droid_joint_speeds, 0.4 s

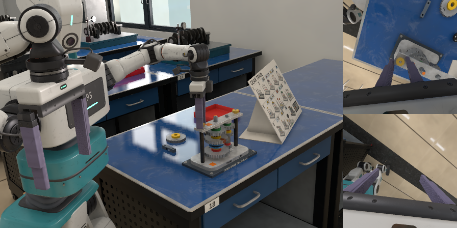R joints -4 121 34 101 -52 109 -152, 333 -385 398, 0 0 -100, 0 -100 0, 128. L joints 116 79 -106 117 -81 96 -137, 371 374 187, 0 0 -100, -10 100 0, 36. Torso joints 356. Base. Camera 769 -944 731, -34 88 -34, 94 34 -6

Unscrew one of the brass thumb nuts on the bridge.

[0.00, 0.00, 0.00, 0.00, 0.00, 0.00, 0.00, 0.00, -0.03, 0.00, 0.03, 0.00, 0.00, 0.00, -0.36, 0.90, 0.000, 0.000, 0.000, 0.000]
